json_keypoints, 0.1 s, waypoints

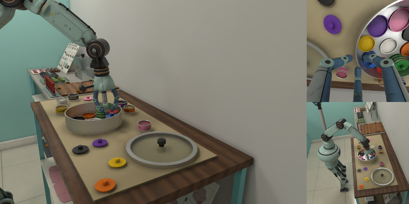R 506 -321 111, 9 0 -100, 40 92 4, 32, tips 0 -24 146, 20 12 147, -21 12 147. Base. Camera 162 -1221 444, 51 81 -30, 85 -53 1
{"arm": {"points": [494.7, -321.9, 230.2, 495.8, -345.1, 109.6, 516.5, -297.8, 111.8], "thumb": [0.0, -23.9, 146.1], "index": [20.5, 12.2, 146.6], "middle": [-20.6, 12.1, 146.5]}, "base": [0.0, 0.0, 0.000]}

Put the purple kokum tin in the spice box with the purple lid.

{"arm": {"points": [440.3, -393.4, 198.9, 440.7, -416.7, 78.5, 461.3, -369.8, 80.4], "thumb": [0.0, -24.0, 146.1], "index": [20.5, 12.3, 146.6], "middle": [-20.7, 12.2, 146.5]}, "base": [-0.2, -0.1, 0.000]}
